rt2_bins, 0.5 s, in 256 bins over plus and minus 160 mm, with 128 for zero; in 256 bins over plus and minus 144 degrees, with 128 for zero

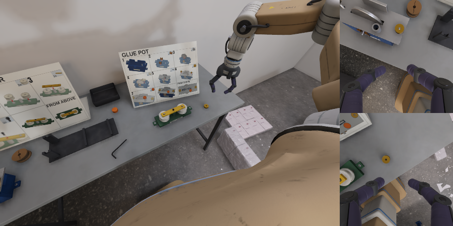R 384 -484 990, 0 0 -100, -61 -79 0, 41, tips 0 -29 146, 0 29 146. L 350 431 1021, 32 14 -94, 41 -91 0, 36, tips 0 27 146, 0 -26 146. Base. Head -29 53. Camera 82 -36 1440, 53 -29 -80, -48 -88 0

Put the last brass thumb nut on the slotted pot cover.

0 152 141 73 128 128 128 171 128 128 128 128 128 128 128 128 128 128 128 128 181 128 128 128 128 128 128 128 128 128 128 128
